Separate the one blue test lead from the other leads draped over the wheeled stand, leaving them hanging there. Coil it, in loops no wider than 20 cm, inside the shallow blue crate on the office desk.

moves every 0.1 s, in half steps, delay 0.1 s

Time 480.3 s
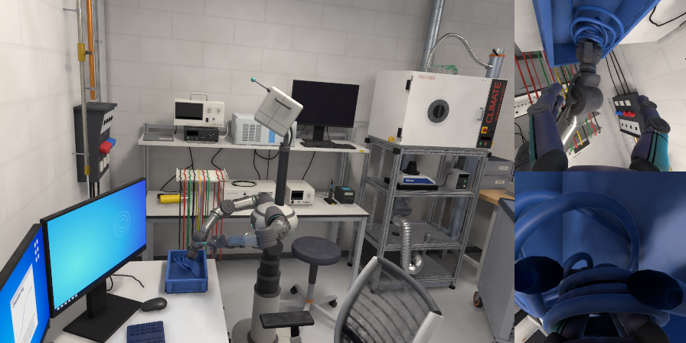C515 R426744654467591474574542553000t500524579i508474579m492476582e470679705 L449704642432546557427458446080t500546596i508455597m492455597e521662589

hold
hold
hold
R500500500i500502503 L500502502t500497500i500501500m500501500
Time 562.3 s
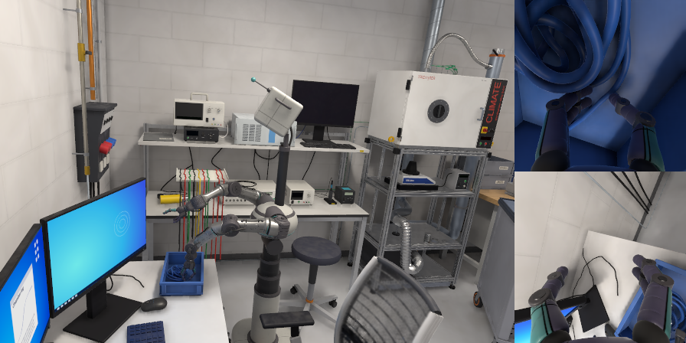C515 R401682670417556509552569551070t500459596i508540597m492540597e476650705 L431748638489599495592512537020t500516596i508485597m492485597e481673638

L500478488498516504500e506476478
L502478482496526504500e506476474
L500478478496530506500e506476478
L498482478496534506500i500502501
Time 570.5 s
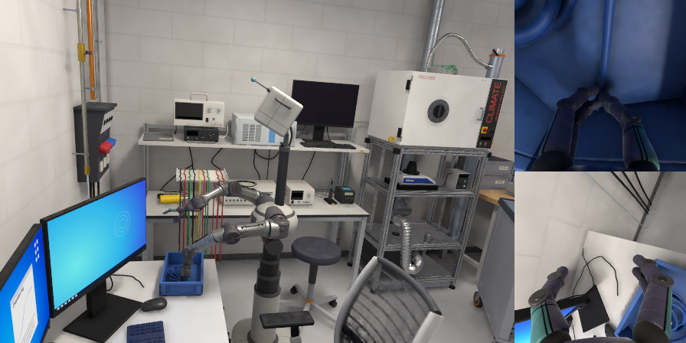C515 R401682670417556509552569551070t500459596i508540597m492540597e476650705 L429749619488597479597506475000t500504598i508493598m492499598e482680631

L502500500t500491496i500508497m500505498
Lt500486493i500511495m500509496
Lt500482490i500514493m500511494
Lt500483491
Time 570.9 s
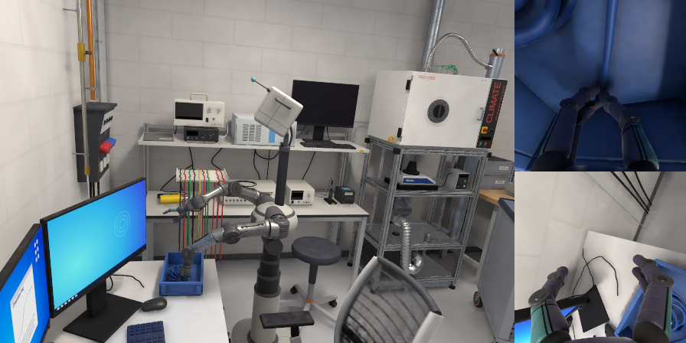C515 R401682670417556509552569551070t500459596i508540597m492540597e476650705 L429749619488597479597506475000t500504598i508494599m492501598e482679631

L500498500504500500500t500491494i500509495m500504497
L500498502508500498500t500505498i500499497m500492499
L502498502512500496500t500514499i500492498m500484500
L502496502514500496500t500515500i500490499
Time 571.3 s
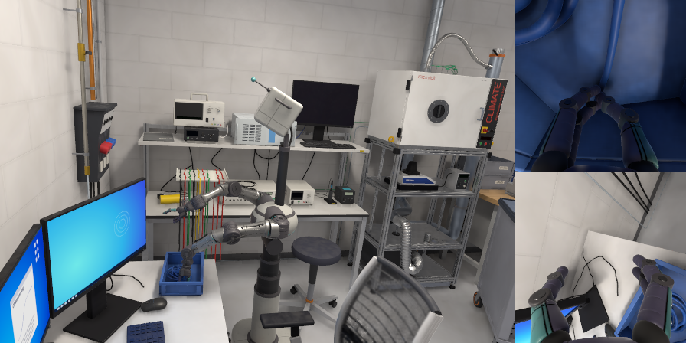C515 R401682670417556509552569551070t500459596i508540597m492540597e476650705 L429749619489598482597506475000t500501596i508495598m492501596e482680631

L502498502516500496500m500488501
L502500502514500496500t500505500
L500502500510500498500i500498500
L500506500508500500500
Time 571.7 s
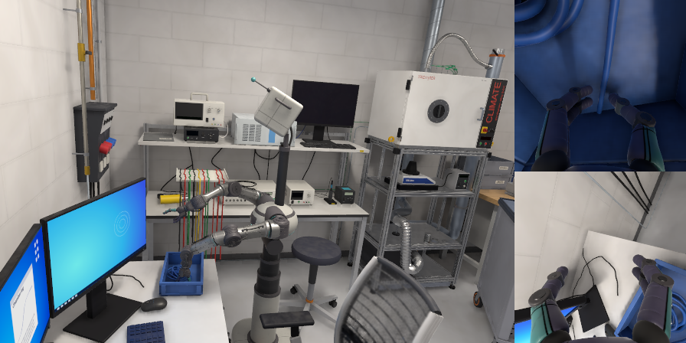C515 R401682670417556509552569551070t500459596i508540597m492540597e476650705 L429749620492599494597506476018t500515596i508486597m492486597e483684629

L502506500
L502504500
hold
hold
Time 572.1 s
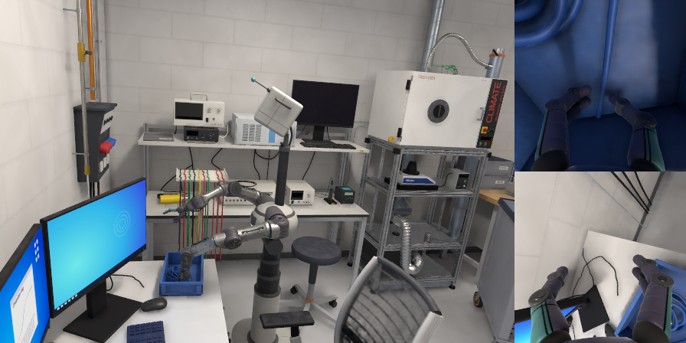C515 R401682670417556509552569551070t500459596i508540597m492540597e476650705 L429750620492600496597507476018t500515596i508485597m492486597e483685629

hold
L500504500
L500508500
hold
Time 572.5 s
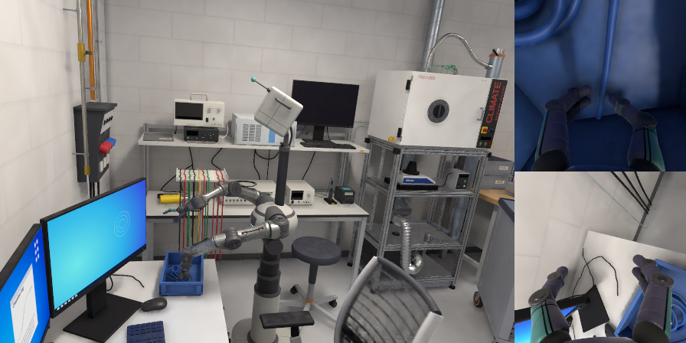C515 R401682670417556509552569551070t500459596i508540597m492540597e476650705 L429750620492600496597507476018t500515596i508485597m492486597e483686629

Lt500500501
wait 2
L500504502t500498501i500504500m500504500
L500502502t500496501i500505500m500505500
Li500505500m500505500
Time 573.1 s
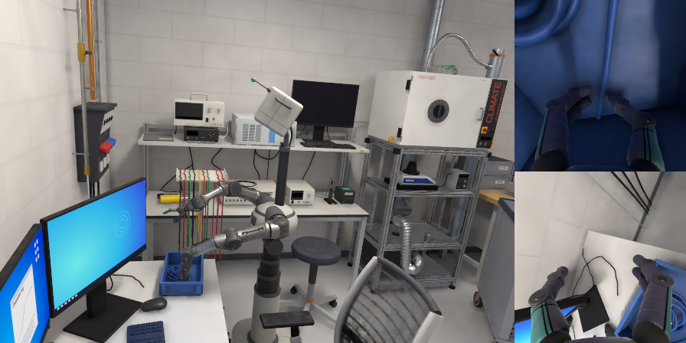C515 R401682670417556509552569551070t500459596i508540597m492540597e476650705 L429750620492600496597507476014t500514596i508488597m492488597e484686629

L500502500500500500500t500495500i500505500m500505500
Lt500494500i500505500m500505500
Lt500494500i500505500m500505500
Lt500495500i500505500m500505500
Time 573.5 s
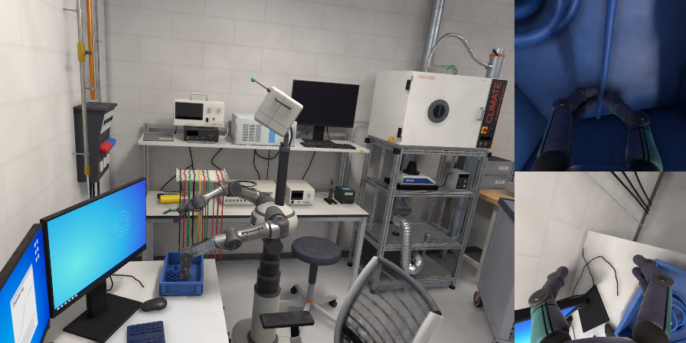C515 R401682670417556509552569551070t500459596i508540597m492540597e476650705 L429750620492600496597506476005t500509596i508492597m492492597e484686629

Lt500494499i500506499m500506499
L500504502t500493499i500507499m500507499
Lt500497499i500508499m500508499
Li500508499m500508499
Lt500495498i500506498m500506498
Lt500487494i500509495m500509495
L502502500t500481490i500514492m500514492
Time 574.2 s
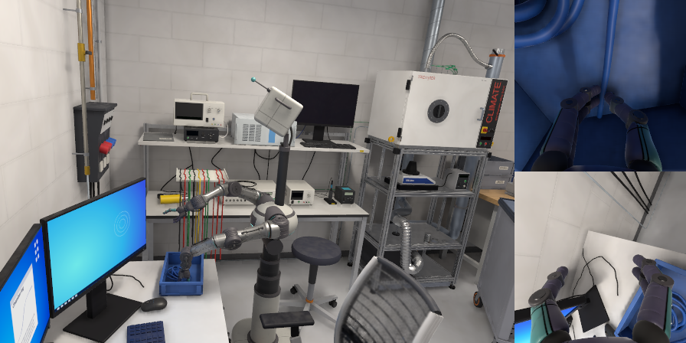C515 R401682670417556509552569551070t500459596i508540597m492540597e476650705 L429750620492600496597507476004t500510598i508495599m492495599e483686629

L502498500t500477488i500517491m500517491
L500492502498504500500t500478488m500517491
L498486502498510500500
L494482502496518502500
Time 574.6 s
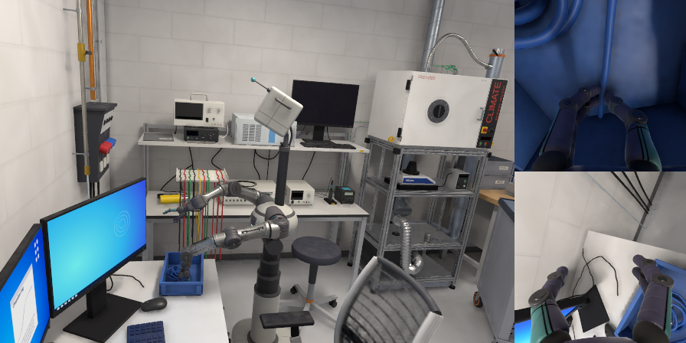C515 R401682670417556509552569551070t500459596i508540597m492540597e476650705 L429749620492600496596506474003t500509598i508495598m492495598e483685629

L492482504492526502500
L492484506492530502500
L492486506492532504500
L490486506492532504500
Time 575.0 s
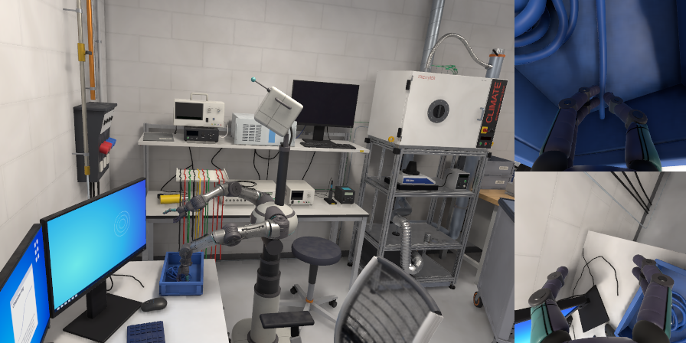C515 R401682670417556509552569551070t500459596i508540597m492540597e476650705 L427745621489599492589506455003t500509598i508494599m492496598e483681629

L490488508494532502500
L492490510494534502500
L492490510494534502500
L492490510494532502500
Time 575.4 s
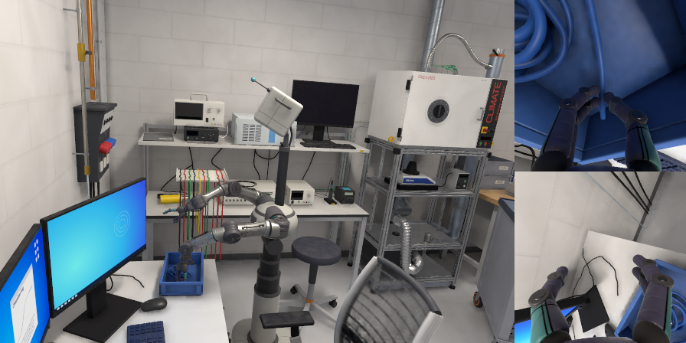C515 R401682670417556509552569551070t500459596i508540597m492540597e476650705 L425743622485598491574505433003t500509598i508494599m492496598e482678630

L492490510496532502500
L492490510496534502500
L492490510494534502500
L494490512494532502500
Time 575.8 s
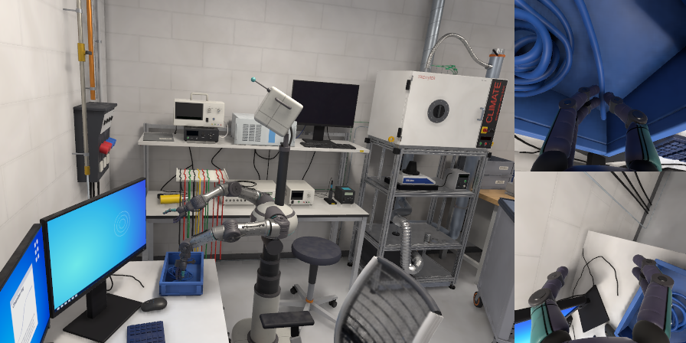C515 R401682670417556509552569551070t500459596i508540597m492540597e476650705 L423741625481598491553503415003t500509598i508494599m492496598e482676630

L494492512496532502500
L494492512496534500500
L496494512494534500500
L496494512494532502500i500518490
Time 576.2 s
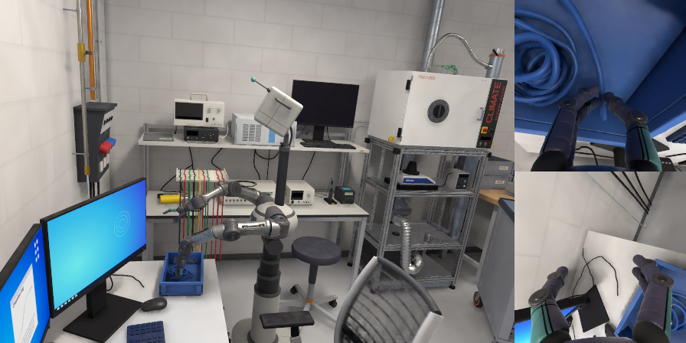C515 R401682670417556509552569551070t500459596i508540597m492540597e476650705 L422739627478597493532500405003t500509598i508494599m492496598e482675630

L496494510496532502500
L496494510496534500500
L496494512496534500500
L498494512494534500500
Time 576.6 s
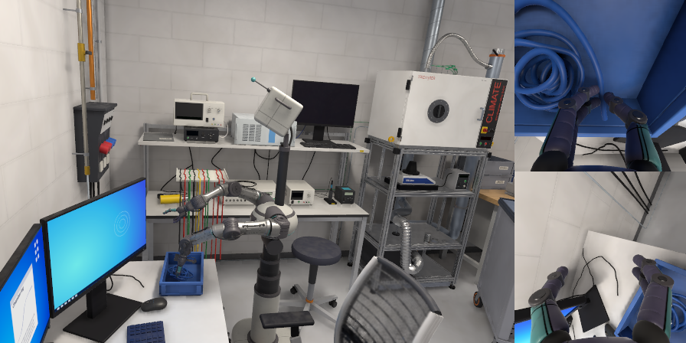C515 R401682670417556509552569551070t500459596i508540597m492540597e476650705 L420738630476597495504496400003t500509598i508494599m492496598e482674630

L498494512494532500500
L496496512496530500500
L496496510496526500500
L498496506498518500500
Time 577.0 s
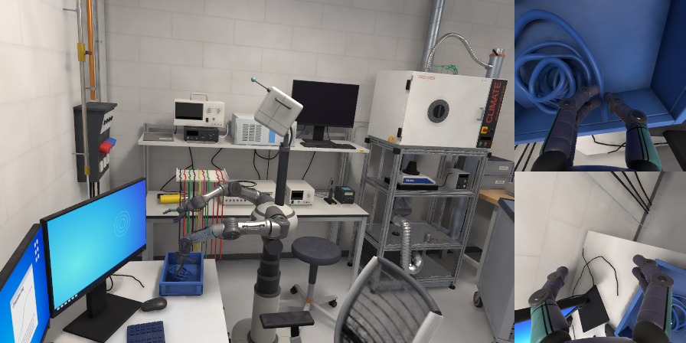C515 R401682670417556509552569551070t500459596i508540597m492540597e476650705 L420737632475597497482493402003t500509598i508494599m492496598e482674631

L500498504498510500500
hold
L500498500500502500500
hold
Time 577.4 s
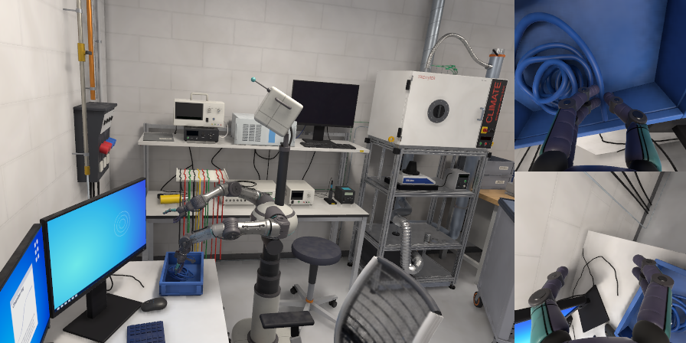C515 R401682670417556509552569551070t500459596i508540597m492540597e476650705 L419737633475597498477492403003t500509598i508494599m492496598e482674631

hold
L500500502498504502500
L498500502498508502500
L496498504496516502500
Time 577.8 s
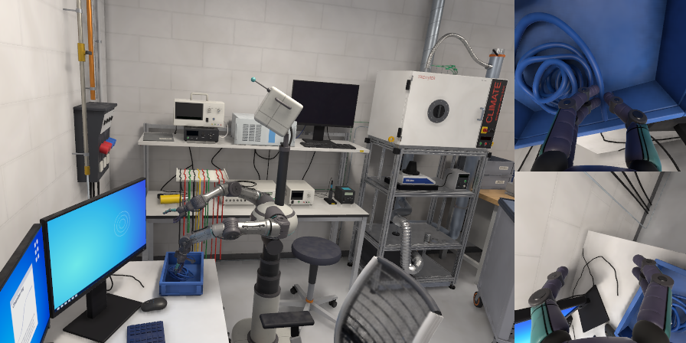C515 R401682670417556509552569551070t500459596i508540597m492540597e476650705 L419737633474596498475491404003t500509598i508494599m492496598e482674631

L494498506492522502500
L492498508490528504500
L490498510490532504500
L488498510490532504500
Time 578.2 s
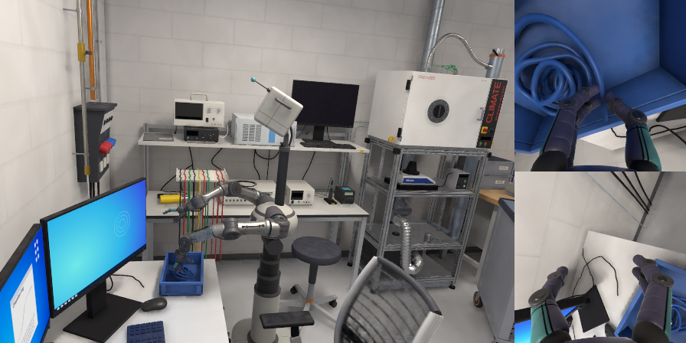C515 R401682670417556509552569551070t500459596i508540597m492540597e476650705 L417736635471596497456484412003t500509598i508494599m492496598e482676632

L490498510490532504500
L490496510488534504500
L490496510488534504500
L492498512488532504500
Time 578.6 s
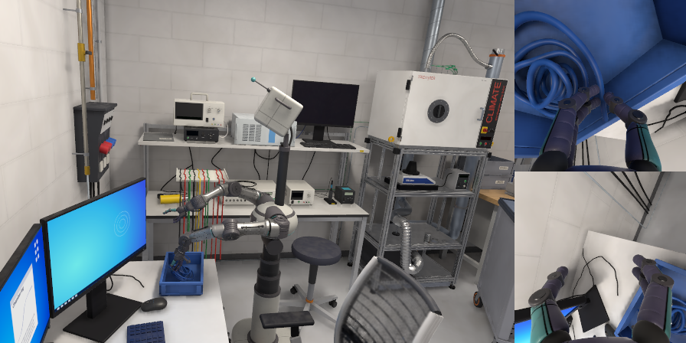C515 R401682670417556509552569551070t500459596i508540597m492540597e476650705 L415736637467594497436476427003t500509598i508494599m492496598e481677635

L494498512488532504500
L494498512488534502500
L494498514488534502500
L494498514488532504500
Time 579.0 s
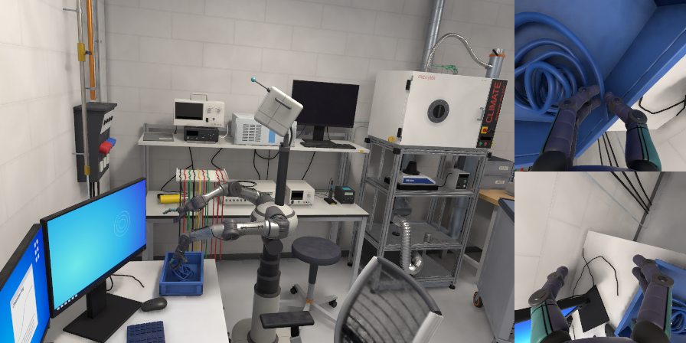C515 R401682670417556509552569551070t500459596i508540597m492540597e476650705 L413736639465594497422469445003t500509598i508494599m492496598e481678636

L496498514488532504500
L496498514488532502500
L498500514488532502500
L500500512488530502500
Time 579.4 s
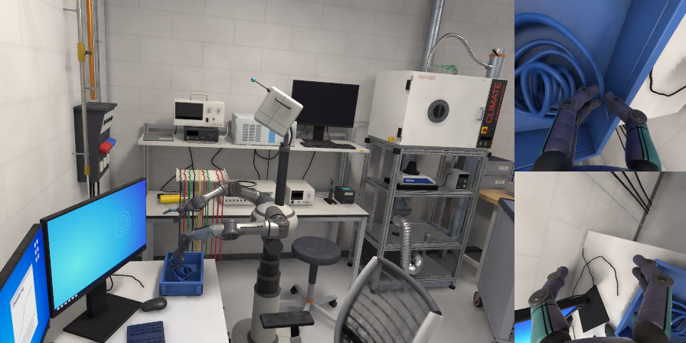C515 R401682670417556509552569551070t500459596i508540597m492540597e476650705 L412736643462593498411463472003t500509598i508494598m492496598e481678638

L498498510490526502500
L498498508494518502500
L500500504496510500500
L502500502
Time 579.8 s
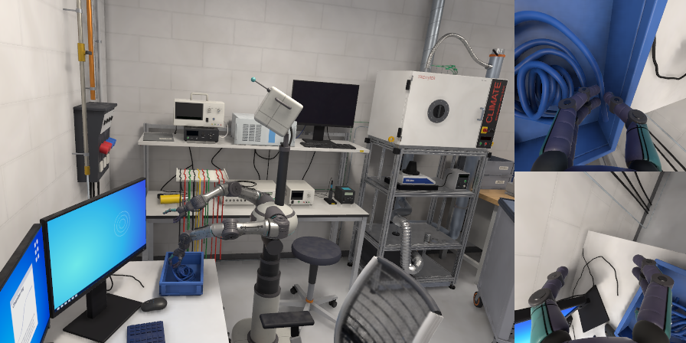C515 R401682670417556509552569551070t500459596i508540597m492540597e476650705 L412736644461592498409461487003t500509598i508494598m492496598e481678638

hold
hold
hold
L504496500500504498500
L508494502498506496500
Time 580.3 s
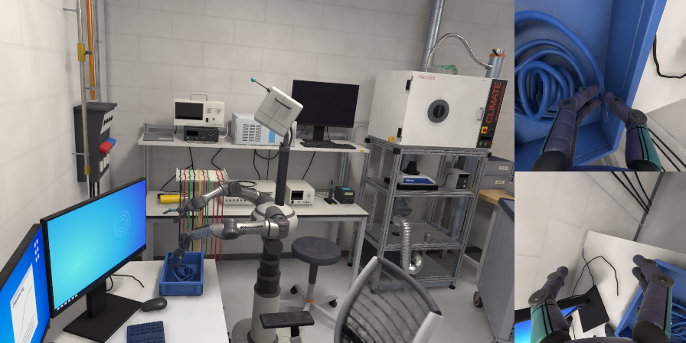C515 R401682670417556509552569551070t500459596i508540597m492540597e476650705 L412736645461592498409461488003t500509598i508494598m492496598e481678638

L514490506496510492500
L520486510496514488500e500482488
L526488510496516486500e502482484
L528492510494516484500
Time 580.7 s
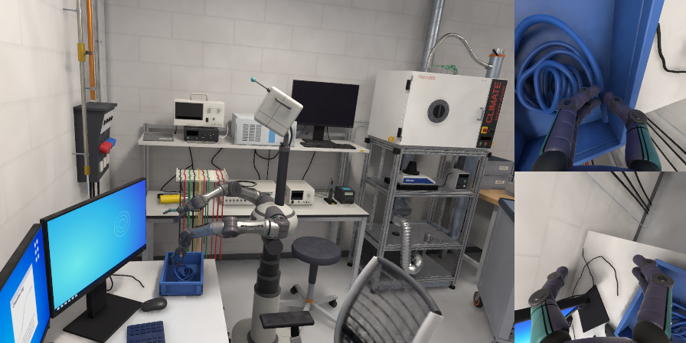C515 R401682670417556509552569551070t500459596i508540597m492540597e476650705 L416733646468595499405468497002t500509598i508494598m492496598e481674636

L528494510494518484500
L530496510496518484500
L530496508498516486500
L528498506498514486500
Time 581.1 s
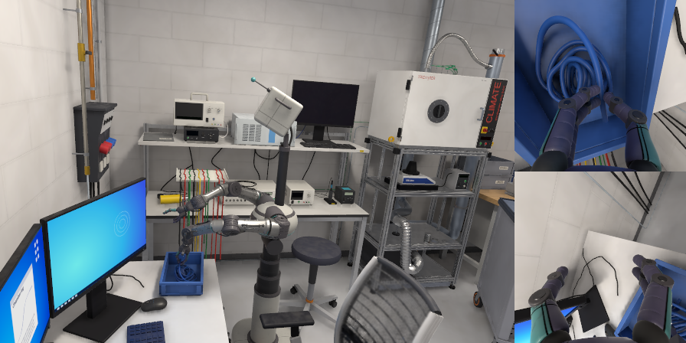C515 R401682670417556509552569551070t500459596i508540597m492540597e476650705 L422732648479598499403479510002t500509598i508495598m492497598e481670634

L520500504498510490500
L514500502498506494500
hold
hold
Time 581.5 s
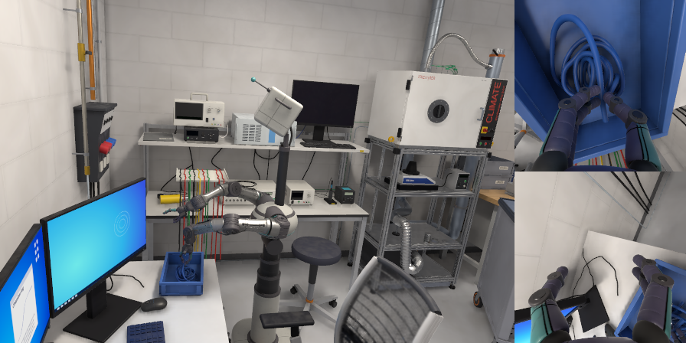C515 R401682670417556509552569551070t500459596i508540597m492540597e476650705 L426732649485599499402486517002t500509598i508495598m492496598e482669634

hold
L496500500500498502500
L490500500502494504500
L482502498502488508500
L474504496504482514500
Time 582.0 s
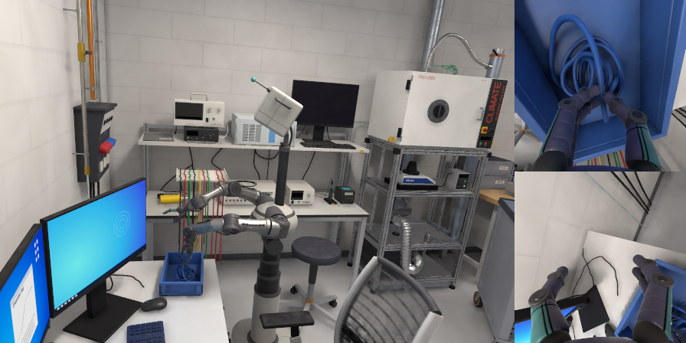C515 R401682670417556509552569551070t500459596i508540597m492540597e476650705 L425732649484599499402485515002t500509598i508495598m492497598e481670634

L470506494504482518500
L470508494504482518500
L472512496506482518500
L474516496506484520500
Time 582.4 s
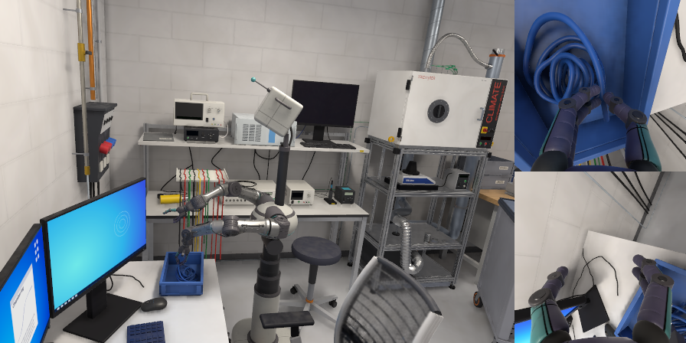C515 R401682670417556509552569551070t500459596i508540597m492540597e476650705 L419734648473596499404473501002t500509598i508495598m492497598e481673636

L480522496504488516500
L488526498504490512500
L494520500504494508500
L498512498502496506500
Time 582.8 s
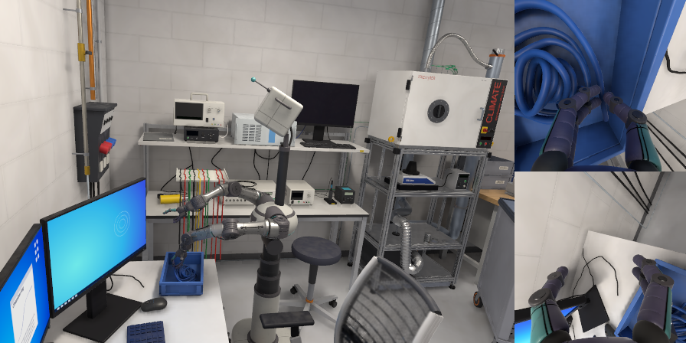C515 R401682670417556509552569551070t500459596i508540597m492540597e476650705 L414739647461592500408461489002t500509598i508495598m492497598e481678637

L498506498
hold
hold
hold
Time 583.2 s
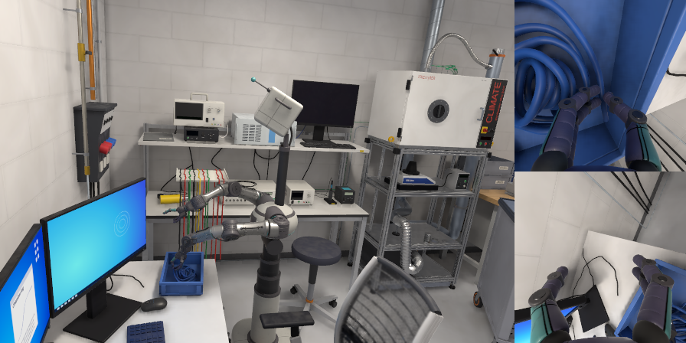C515 R401682670417556509552569551070t500459596i508540597m492540597e476650705 L413740647459591500409459488002t500509598i508495598m492497598e481679637

Lt500481490i500515492m500513493
Lt500492495i500504496m500502497
Lt500504498i500492498m500490499
Lt500509499i500489499m500486499
Lt500510499i500489499m500485499
Lt500508499i500491500m500486500
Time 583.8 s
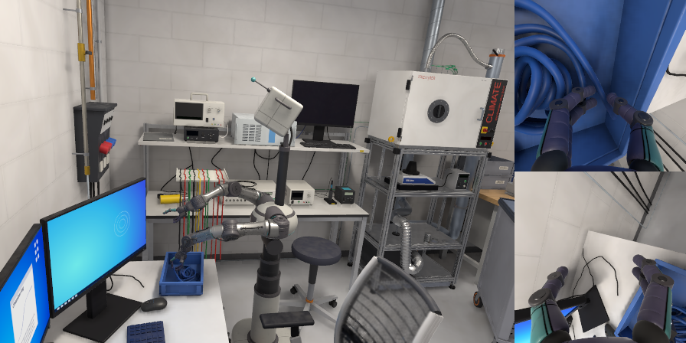C515 R401682670417556509552569551070t500459596i508540597m492540597e476650705 L413740647459591500409459488015t500515596i508487597m492490596e481679637

Lt500505499i500496500m500489500
Li500499500m500490500
Lt500499500i500501500
Lm500494501
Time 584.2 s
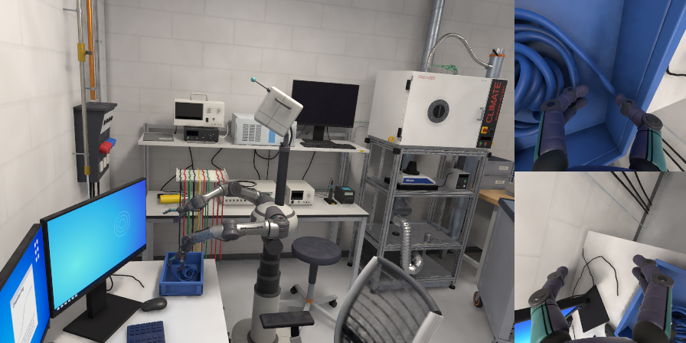C515 R401682670417556509552569551070t500459596i508540597m492540597e476650705 L413740647459591500409460488028t500521595i508482597m492481596e481679637

Lt500497500
Lm500496501
L502498500m500497501
L502492500m500498501
L504482500m500499501
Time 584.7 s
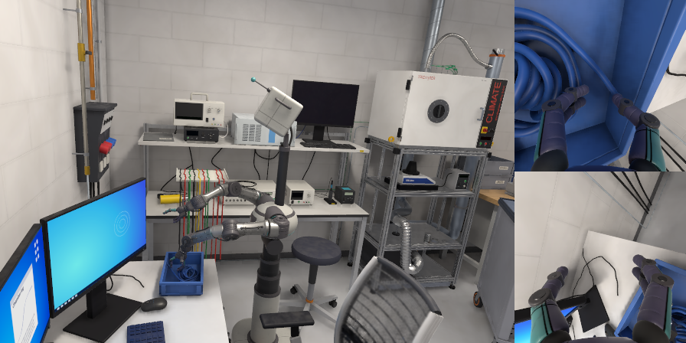C515 R401682670417556509552569551070t500459596i508540597m492540597e476650705 L414740647459591500409460488026t500518596i508483597m492479597e481678637

L506468498m500501501
L510460494506496500500m500504500
L512454488514490498500
L516452482520484498500m500503499
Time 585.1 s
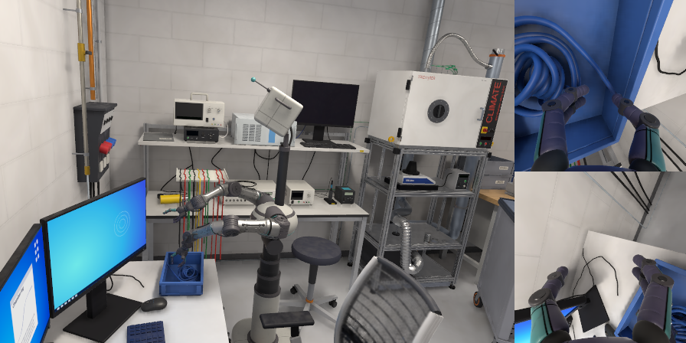C515 R401682670417556509552569551070t500459596i508540597m492540597e476650705 L415733646459591502410460484026t500518596i508483597m492480597e481672634

L520454478524480498500
L518458476526480498500
L516462480524482498500
L514470484518486498500
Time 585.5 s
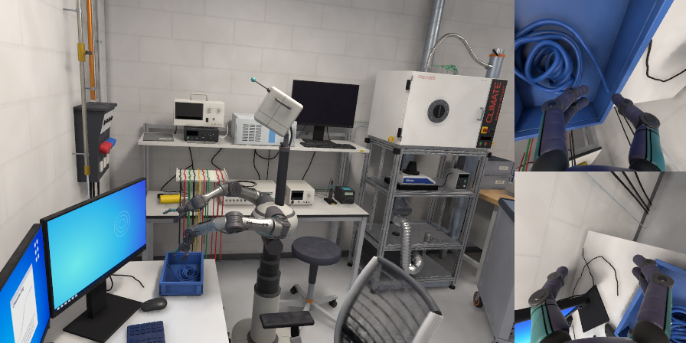C515 R401682670417556509552569551070t500459596i508540597m492540597e476650705 L419722641460590514413467463024t500518596i508483597m492482596e486662622

L510482490512490498500
L504490494506494498500
hold
hold
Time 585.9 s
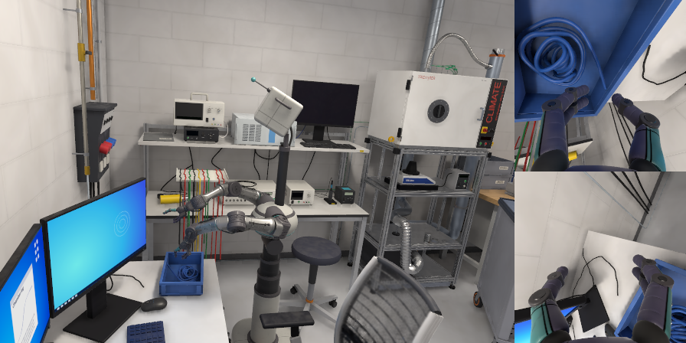C515 R401682670417556509552569551070t500459596i508540597m492540597e476650705 L421720639460590517415470457024t500518596i508483597m492482596e488660620

hold
L500504500502496500500t500503500i500497500m500497500
L498508500502490498500
L494516502504484496500
L492522502506478496500
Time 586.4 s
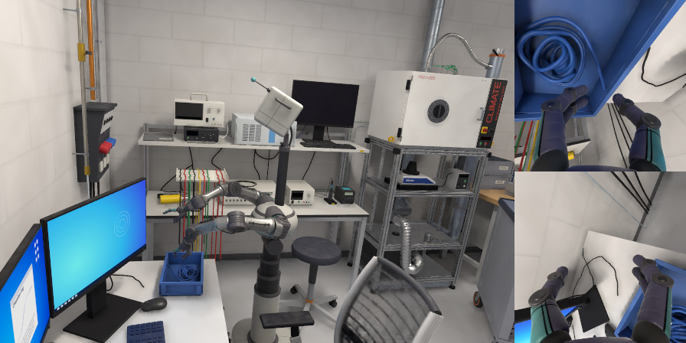C515 R401682670417556509552569551070t500459596i508540597m492540597e476650705 L420721639460590516417472452029t500520596i508481597m492480597e487661621

L492524502508474496500
L492526502508472496500
L492526502506474494500
L492522502506476494500
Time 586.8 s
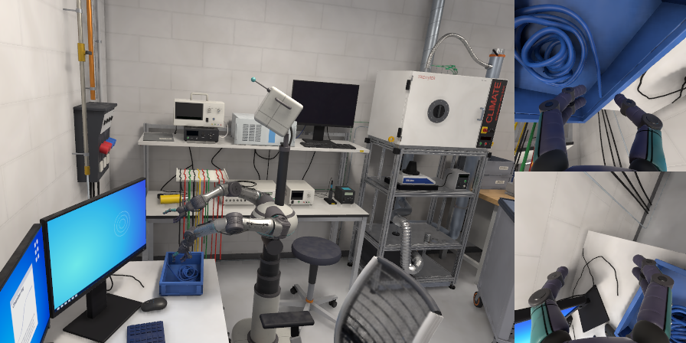C515 R401682670417556509552569551070t500459596i508540597m492540597e476650705 L418726640460591514426477437030t500521596i508480597m492480596e485664623

L494516502504482496500
L496512502504488498500
L498506500502494500500
hold
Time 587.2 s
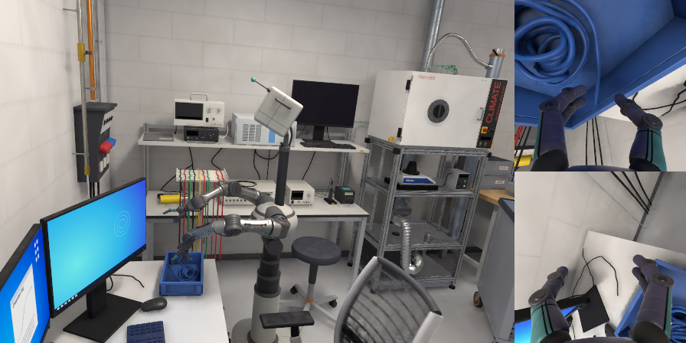C515 R401682670417556509552569551070t500459596i508540597m492540597e476650705 L417730640461591511436482426030t500521596i508480597m492480596e483668627

hold
L498502502t500499500i500502500m500501500
L496508504t500496500i500504500m500504500
L492516506498502502500t500490497i500508498m500508498
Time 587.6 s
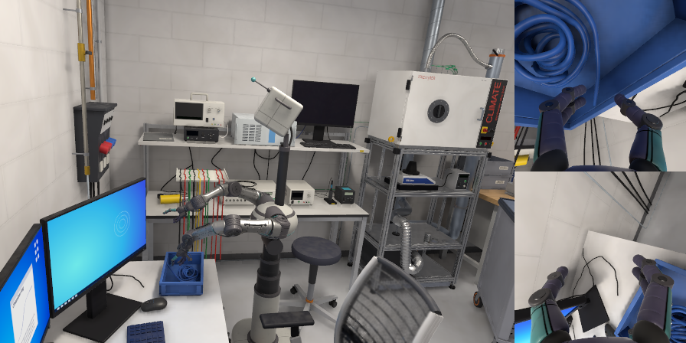C515 R401682670417556509552569551070t500459596i508540597m492540597e476650705 L417731640461591511436482426030t500521596i508480597m492480597e483668627

L488522508496502502500t500500501i500501500m500501500
L486526508496500502500t500500501i500501500m500500501
L486528510496502502500t500487496i500511497m500510497
L486528510496502502500t500500501i500500501m500500501
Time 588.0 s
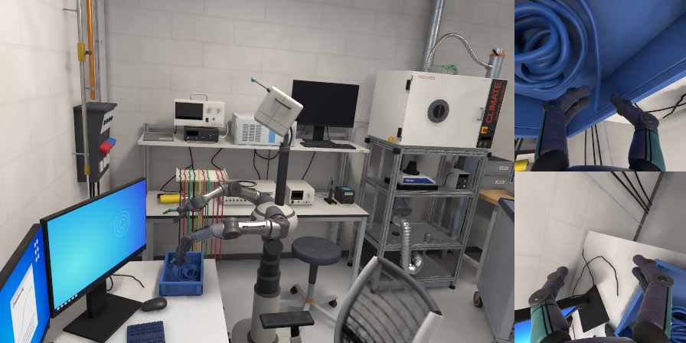C515 R401682670417556509552569551070t500459596i508540597m492540597e476650705 L414736642460591509435479427022t500517596i508484596m492483597e482677632

L488526508496502502500t500502501i500498501
L490518506
L494512504498500502500
Lm500499500
